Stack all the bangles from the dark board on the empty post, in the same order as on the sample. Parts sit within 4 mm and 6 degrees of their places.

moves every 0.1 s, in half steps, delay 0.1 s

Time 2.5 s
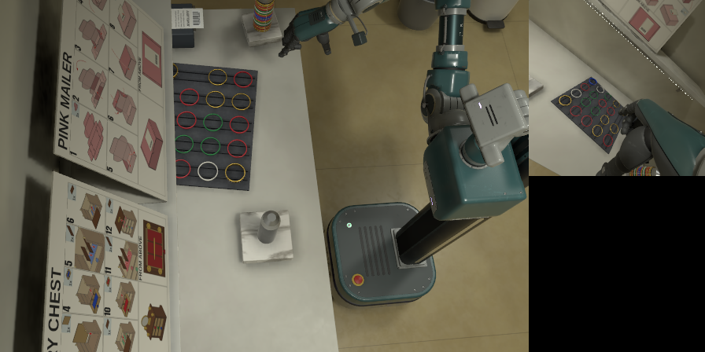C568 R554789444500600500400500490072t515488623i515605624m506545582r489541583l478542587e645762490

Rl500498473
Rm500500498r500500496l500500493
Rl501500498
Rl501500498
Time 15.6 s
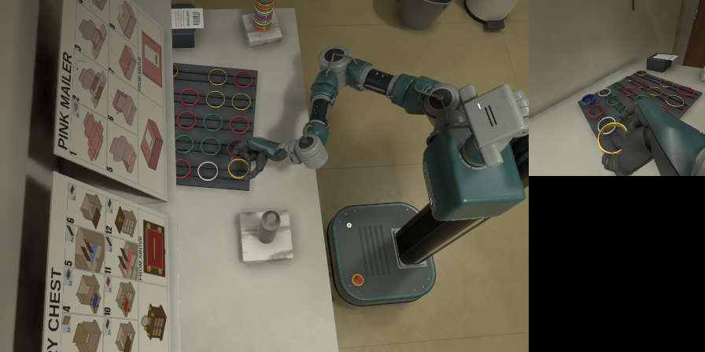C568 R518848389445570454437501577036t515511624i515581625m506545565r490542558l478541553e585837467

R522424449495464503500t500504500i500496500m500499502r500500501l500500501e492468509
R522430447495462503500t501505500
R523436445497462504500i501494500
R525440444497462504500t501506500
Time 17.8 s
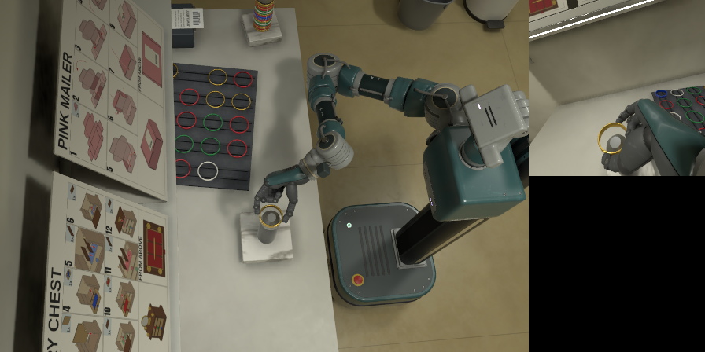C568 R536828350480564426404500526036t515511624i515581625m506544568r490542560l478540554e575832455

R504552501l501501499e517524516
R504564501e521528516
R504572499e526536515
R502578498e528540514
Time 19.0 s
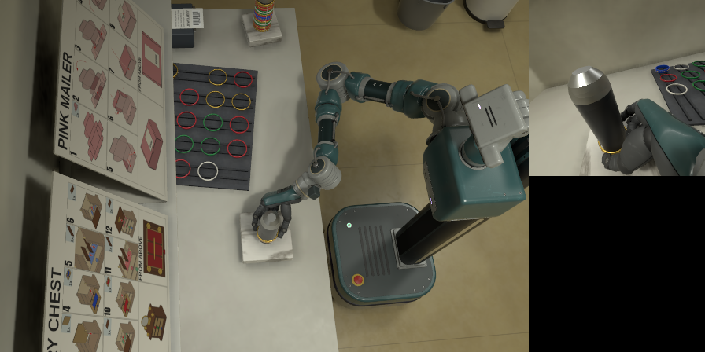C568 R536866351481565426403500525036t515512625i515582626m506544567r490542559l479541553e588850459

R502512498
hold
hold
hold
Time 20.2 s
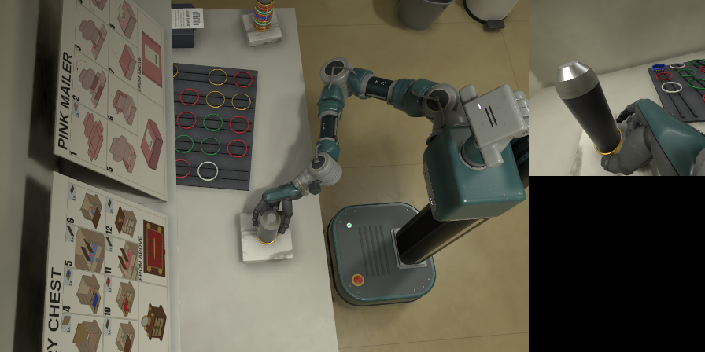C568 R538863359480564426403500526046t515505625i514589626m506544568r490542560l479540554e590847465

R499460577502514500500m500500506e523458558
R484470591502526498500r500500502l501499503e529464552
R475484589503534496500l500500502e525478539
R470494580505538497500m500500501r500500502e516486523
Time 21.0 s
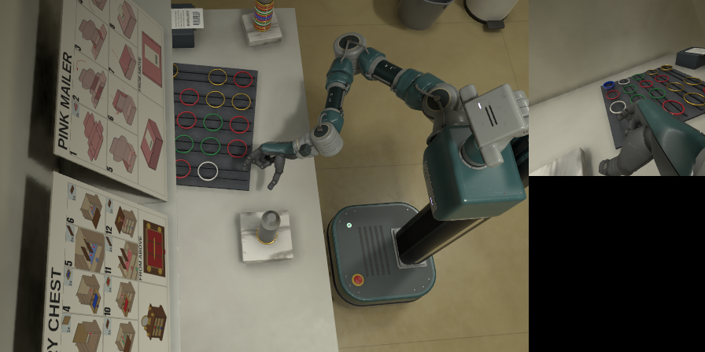C568 R527858392453568444424501565051t515501625i514592626m506544574r490541565l478539559e597839478

R471498568505538497500r500499501e498496500
R468500571504538499500e500496502
R467506575504538499500e503498505
R467516575502534498500r500500501e505498505
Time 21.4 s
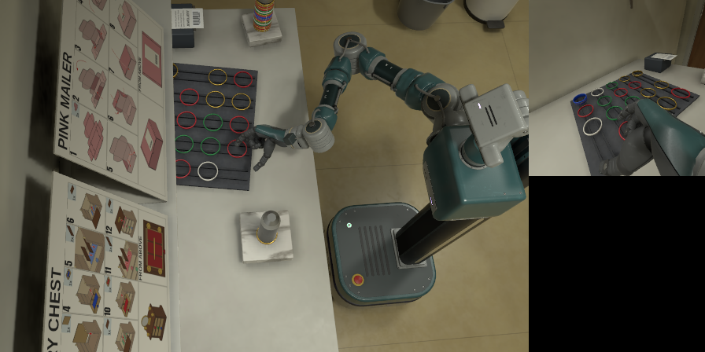C568 R519858408441571461445500584051t515501625i514592626m506544574r490541565l478539559e597838478

R475534556502524498500e509504506
R485546534502514498500
R495544515
R499532504
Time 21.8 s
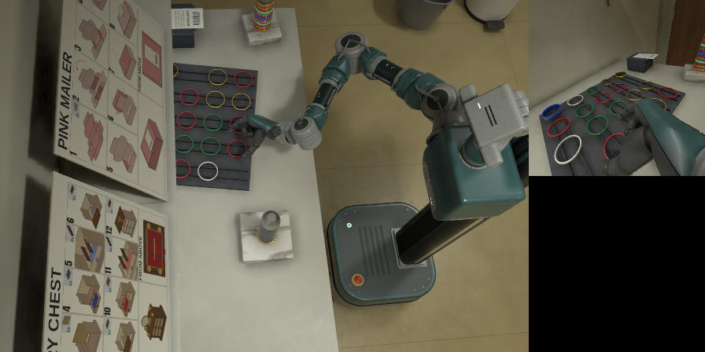C568 R515867417438572469456500590051t515501625i514592626m506544574r490541566l478539559e599840479

R502516500
R503504496
hold
hold
R503512496t500501500i500499500
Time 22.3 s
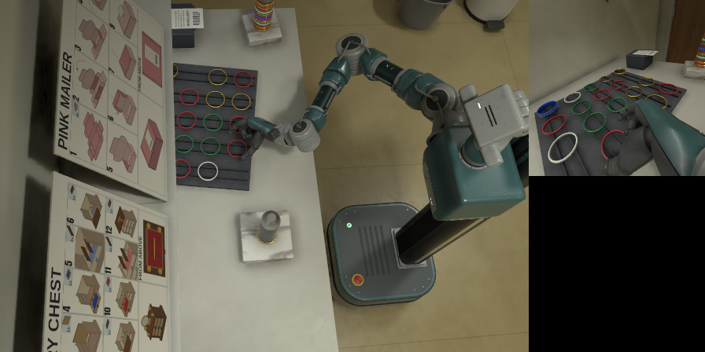C568 R515869418437572469456500590051t515501625i514592626m506544574r490541566l478539559e599841479

R505526497t500507500i500493500
R505530497t500510500i500490500
R502522498t500506500i500496500
R502512498t500503500i501497500m500500499r500500499l500500499
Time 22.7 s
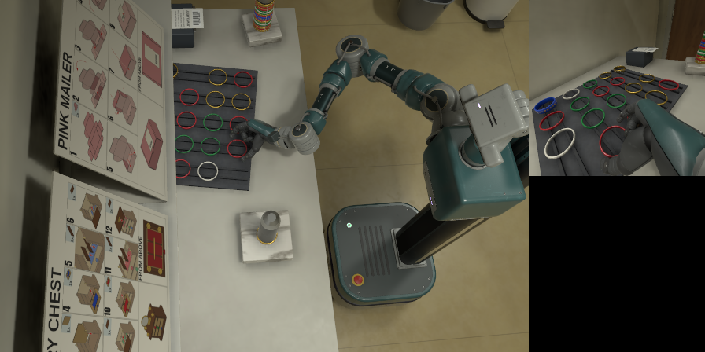C568 R515874417437572469456500590040t515508625i515584626m506544574r490541566l478539559e600843478

Rt500499500m500500501r500499500l501500500
Rt500502500i500497500
Rm500500501l500500501
Rt500503500
Rt500501500i500498500m500500499r500501500
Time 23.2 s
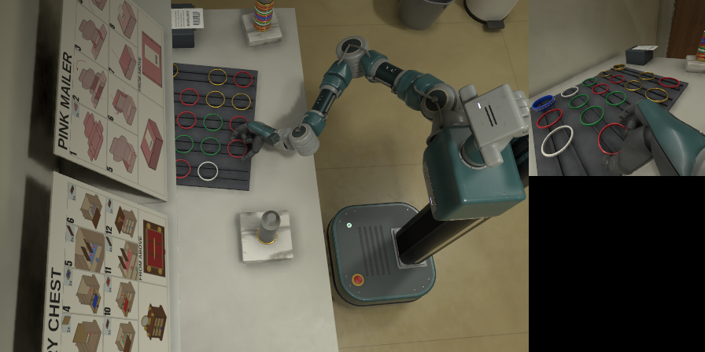C568 R515875417437572469456500590037t515510625i515582626m506544574r490540566l478539559e601843478

Rt501503500i501495500m500500497r500501498l500501498
Rr500500497l501500497
R502496498t500504499i500495499m500500497r500500497l501500497
R502486498t500505499m500500497r500500497l501500497
R503472496m500500497r500500497
R503452493500496500500t500506500i501495500m500500497r500501498l500501498e493478507
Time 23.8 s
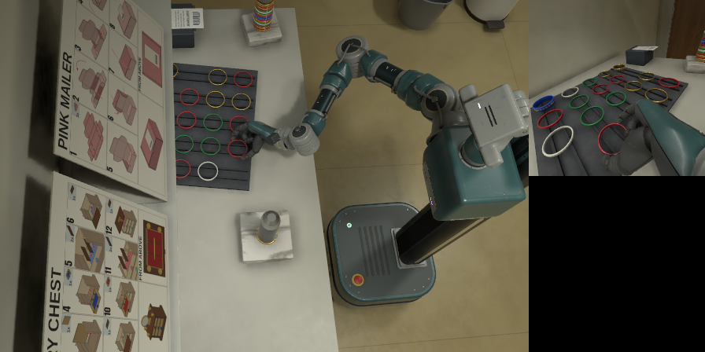C568 R516873417438572469456500590037t515510624i515581625m506544570r490540562l479539556e600843478

R505436485500492500500t500504500i501495500r500501498e489472506
R510422471500486502500i501496500e487472504
R515416456498480502500e484474501
R520418441498474502500e480476496
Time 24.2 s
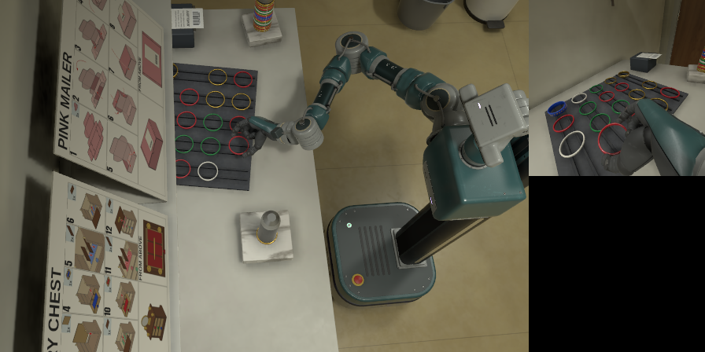C568 R517859413440571464449500586037t515510624i515581625m506544568r490541560l479540555e597837479

R522424431498470502500t500505500i500495500e479480492
R523430425497466504500e480482490
R523432425495464503500e480482490
R523436425495464503500e478482488
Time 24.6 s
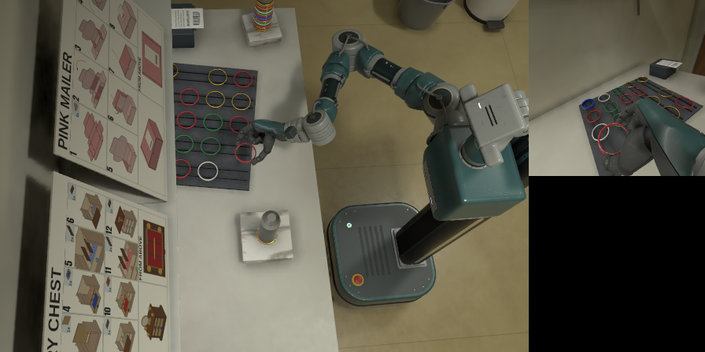C568 R522843398448569450431500572036t515511624i515581625m506544568r490541560l479540554e592833476

R523438423495464503500e475482483
R523442421497464504500e472484478
R524446417497464504500e469486472
R525452411496466501500e464488465
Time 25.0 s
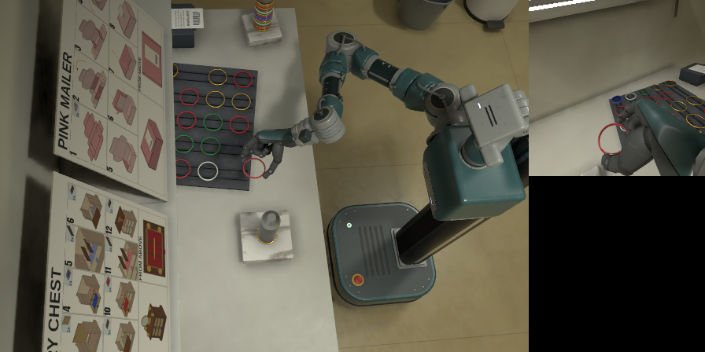C568 R527831381462567437414500552036t515510624i515581625m506544568r490541560l479540554e585830471

R528458410496468501500
R528470410498472502500
R527482416498478502500
R524496429498486502500
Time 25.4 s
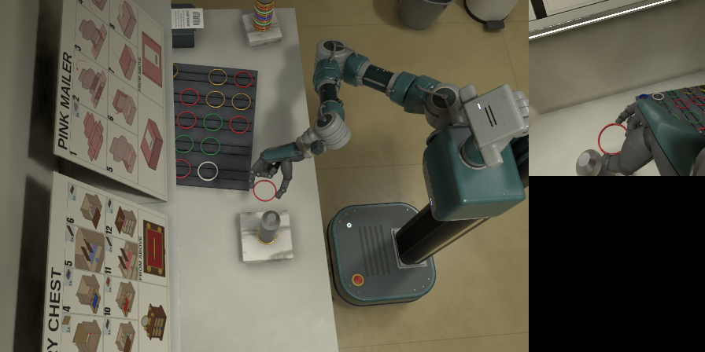C568 R533823362476565428405500532036t515510624i515581625m506544568r490541560l479540554e577829460

R519506445500490502500
R514512462
R508516479e498506491
R506512491
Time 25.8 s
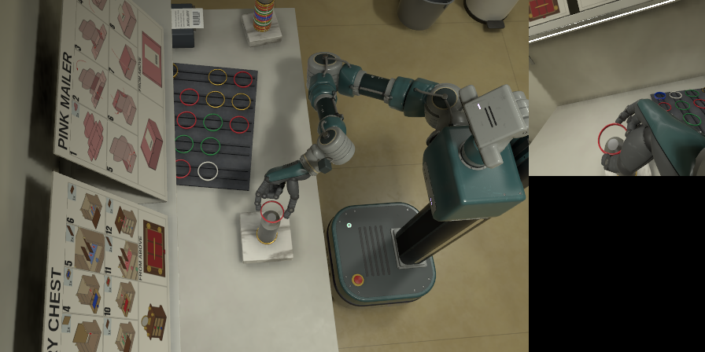C568 R536825351480565427403500526036t515511624i515581625m506544568r490541560l479540554e574830454

hold
hold
hold
R498510498
R499522496
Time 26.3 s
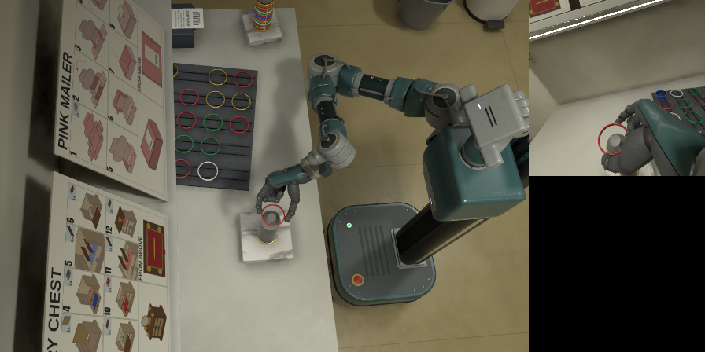C568 R536826351480565426403500526036t515511624i515581625m506544568r490541560l479540554e574831454

R500536498
R502546498
R502556500
R504566501e523532517
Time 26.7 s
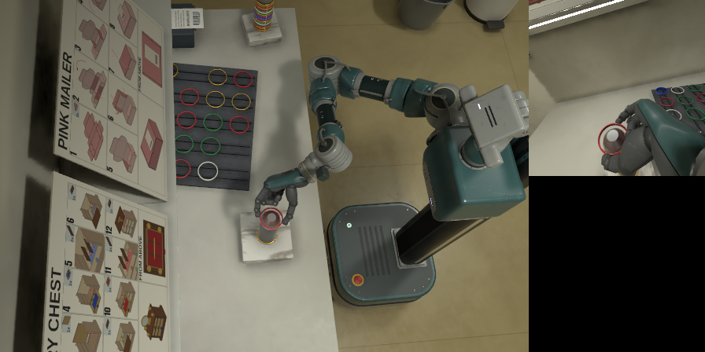C568 R536836351480565426403500526036t515511624i515581625m506544568r490541560l479540554e577837456

R504574501e527536518
R502576498e528538514
R502574498498502500500e526536511
R502568498
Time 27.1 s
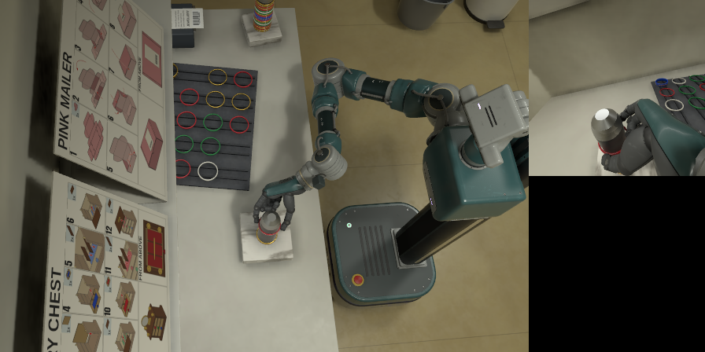C568 R536850351480565426403500526036t515511624i515581625m506544568r490541560l479540554e583844458

R502558498
R502550498
R502540498
R502532498
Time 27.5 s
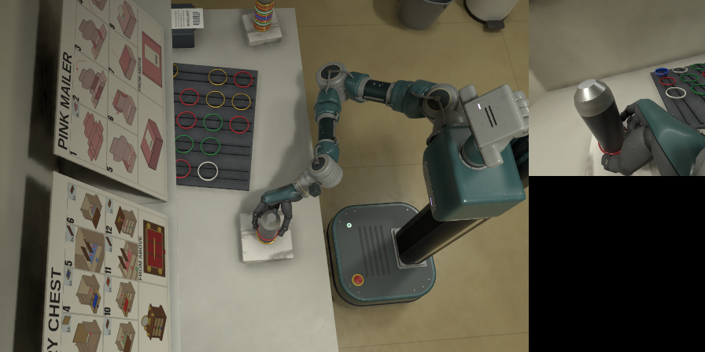C568 R536862351480564426404500526036t515511624i515581625m506544568r490541560l479540554e587850459

R502524498
R502516498
R502508498
R502502498
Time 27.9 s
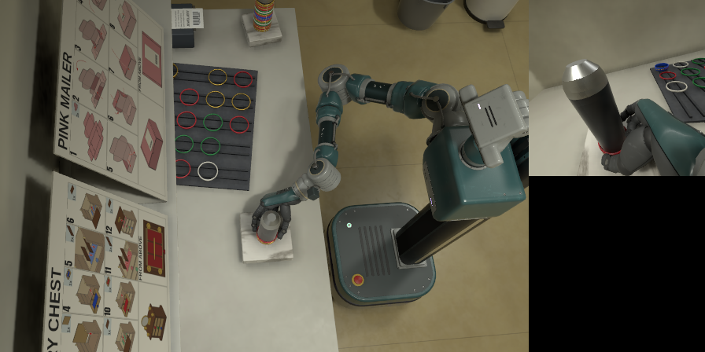C568 R536867351480564426404500527036t515511624i515581625m506544568r490541560l479540554e588852459

hold
hold
R502500500t499502500i500497500
R504500503t499500500i500499500
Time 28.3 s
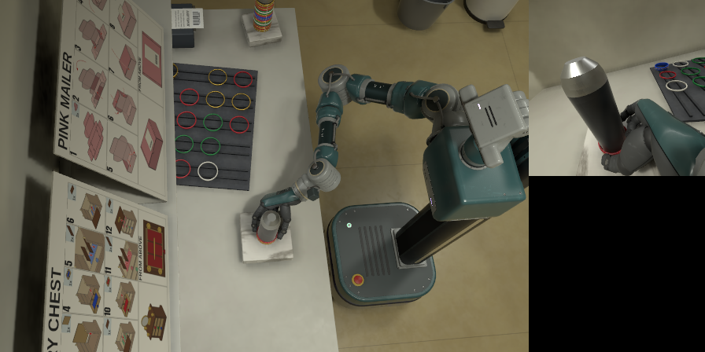C568 R536867351480564426404500527037t515510624i515581626m506544568r490541560l479540554e589852459

R503498505t500499500i500501500
R503496507t500498500i500502500
R506490513t500498500i500503500
R510482524t500497500i500503500e506478530
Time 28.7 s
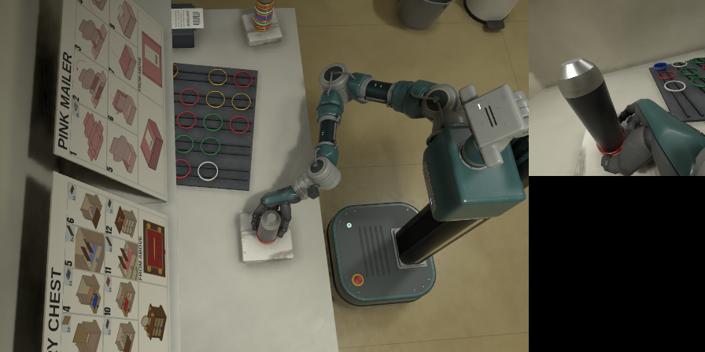C568 R536866353480564426404500527040t515509624i515583626m506544568r490541560l479540554e589851461

R512470541t500492500i500509500m500500502r500500502l500500502
R511464559t500493500m500500504r500500503l500499503
R505466580m500500505r499501503l500498503
R496474595t500499500m500500504r500500502l500499503e552440588
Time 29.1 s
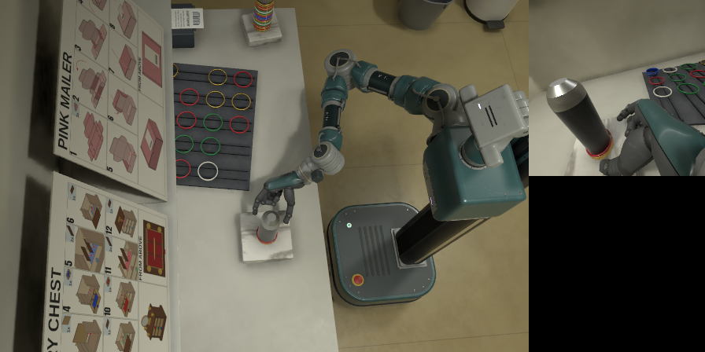C568 R538859368480564426404500527051t515501624i515592626m506544572r490541563l478539558e594844473

R486486603r500500502
R479496606
R475500605500502500500m500500501r500500502
R477500606502508500500r500499501
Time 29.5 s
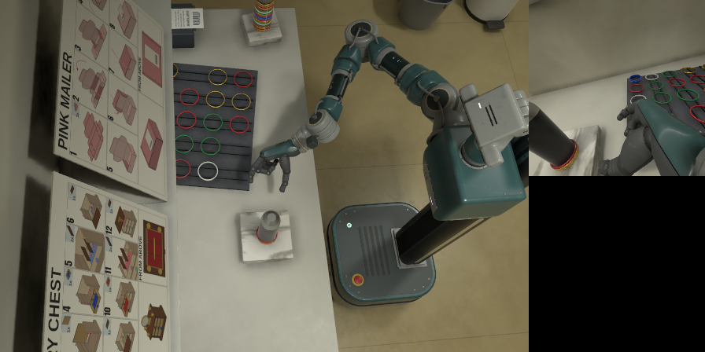C568 R533858391479564426404500528051t515501624i515592626m506544574r490541565l478539559e608831489

R479498606502520498500r500499501
R480498604503530496500
R481498598505534497500
R482500592504536499500e530468516
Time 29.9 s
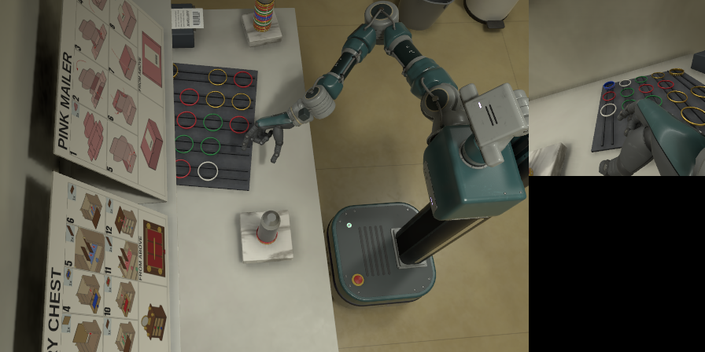C568 R528858414465566434412501548051t515501624i515592626m506544574r490540566l478539559e619822496

R483500588504538499500
R484498584505538497500
R484498582505538497500
R484498582505538497500
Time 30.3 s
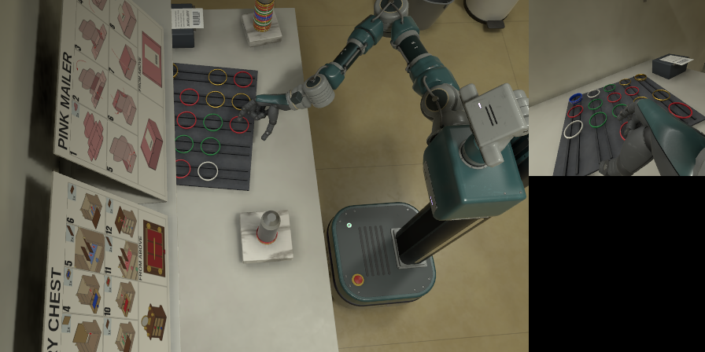C568 R524858431451568446426501568051t515501624i515592626m506544574r490540566l478539559e623818498

R483498586505538497500
R482500592505538497500
R483504588505534497500
R485510577504528499500
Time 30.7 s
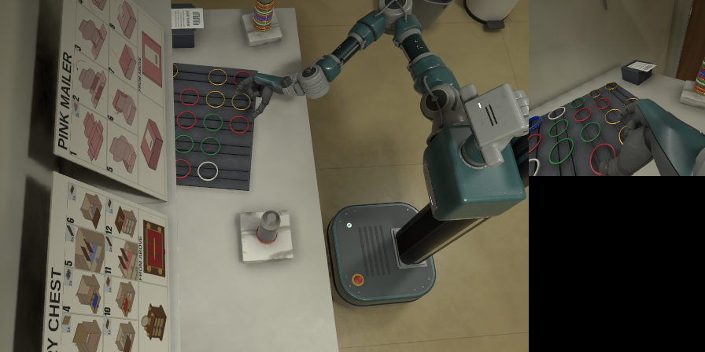C568 R519859453440571464449501586051t515501624i515592626m506544574r490540566l478539559e625816499

R491532545502518498500
R497550516502510500500
R500548498502504500500
R503532496
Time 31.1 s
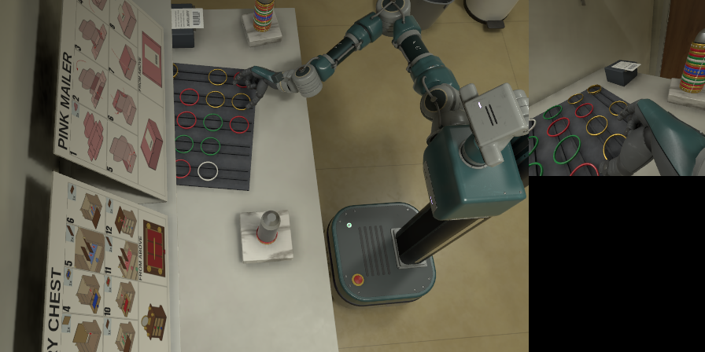C568 R518868457438572469455500589051t515501624i515592626m506544574r490540566l478539559e624819498

R505516497
hold
hold
hold
R502512498500502500500t500505500i500495500
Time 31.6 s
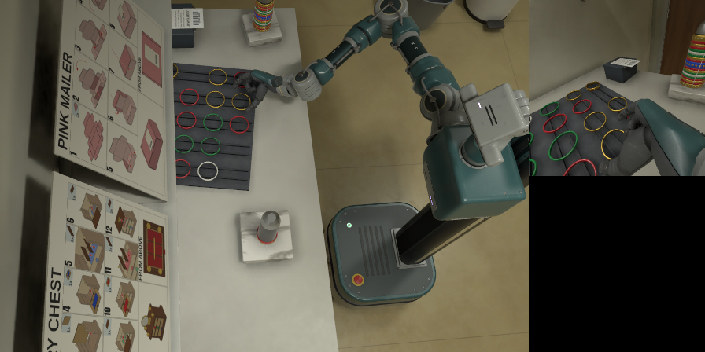C568 R518869457438572469455500589051t515501624i515592626m506544574r490540566l478539559e624820498

R502524498t500511500i500490500
R502526498t500504500i500497500m500500499e496500499
R502520498t500505500i500496500m500500497r500500498l501501498e496498499
R502510498i500497500m500500501r499500500l501500501e500502500
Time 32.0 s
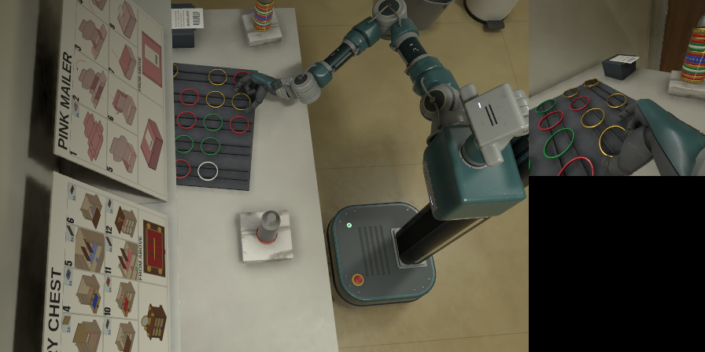C568 R518874457438572470456500590041t515508624i515585626m506544574r490540566l478539559e623821498

Rt500504500m500500501r500500501
Rt500501500i500499500r500500501l500500501
Rt500505500i500496500m500500498r500500498l500500498
Rm500500497r500500497
Ri501495500m500500497r500500497l500500497
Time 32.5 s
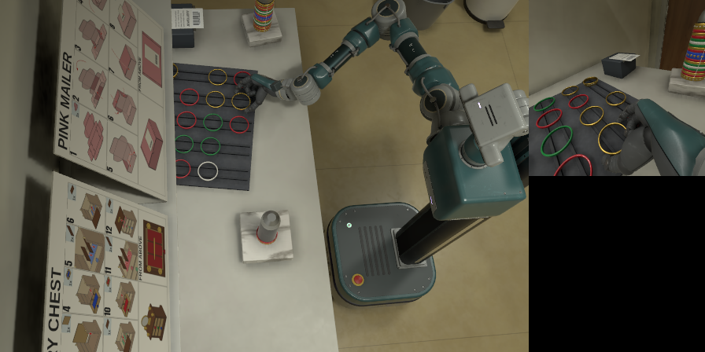C568 R518875457438572470456500590036t515511624i515582626m506544573r490540565l479539558e623822498

Rt501504500m500500497r500500497
Ri500495500m500500497l501501498
R500496498t501505500m500500497r500501498
R500484498l500501498
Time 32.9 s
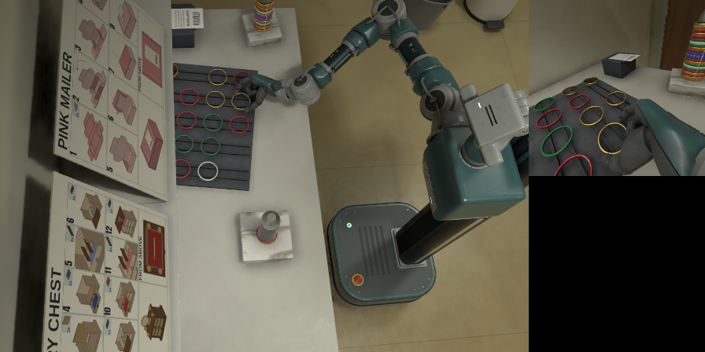C568 R518875457438572470456500590036t515511625i515582626m506544568r490541561l479540555e623822498

R503468494
R505446487500496500500
R507432475498492500500
R509424453498484502500
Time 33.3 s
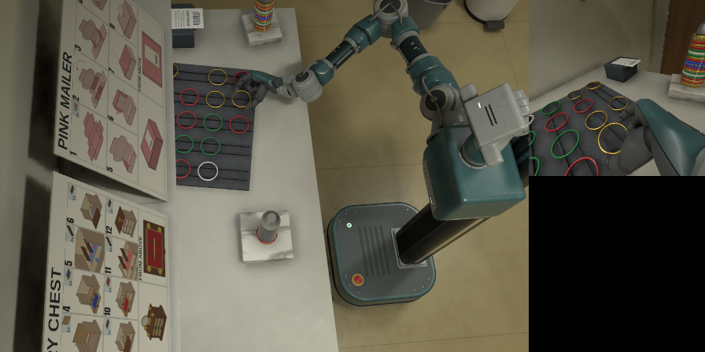C568 R519863453439572466452501588036t515511625i515582626m506544568r490541561l478540554e624818498

R512428427498474502500
R515438411497468504500
R517448403497464504500
R517452403495462503500
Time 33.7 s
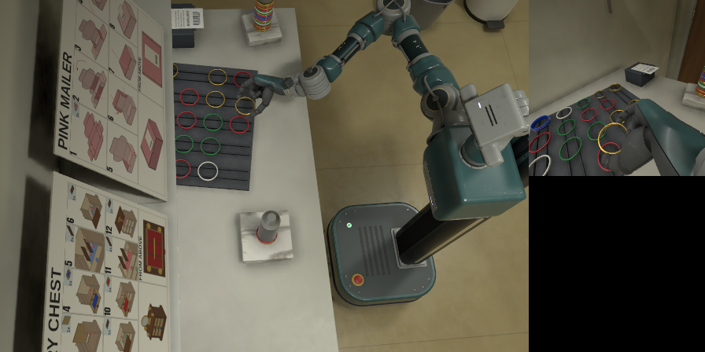C568 R522851437446570453435501576036t515511625i515582626m506544568r490541561l478540554e622817498

R514452405495462503500
R514454405495462503500e479500494
R514454405497462504500
R515454403497462504500t499505499r500501499
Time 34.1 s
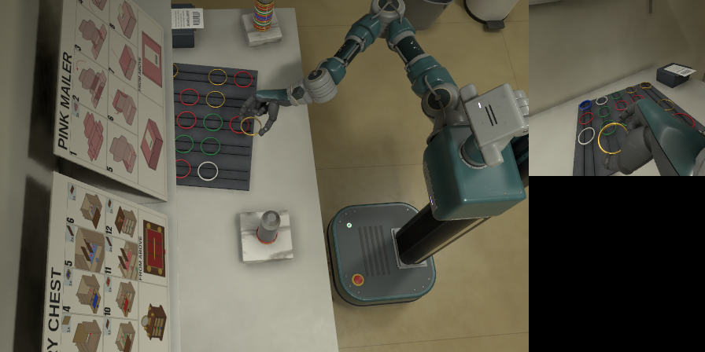C568 R525841416460567438417501555036t515511625i515582626m506544568r490541561l478540554e617818496

R517454399496462501500
R516452399496466501500
R516454397495470503500
R518458396497478504500e433510458
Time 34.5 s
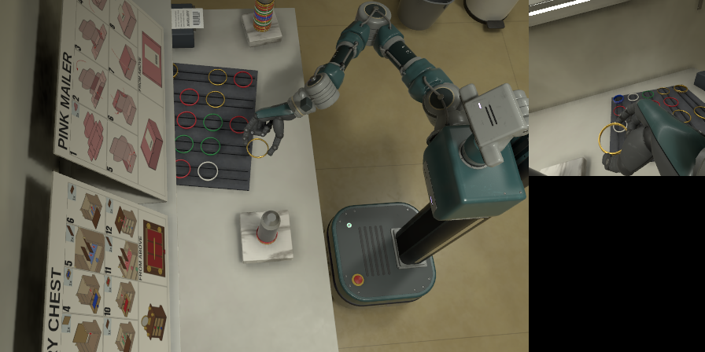C568 R529832394476565428406501533036t514512624i515582626m506544568r490542560l478540554e605822490

R521460394498486502500
R521464392
R521470392500498500500
R521476394
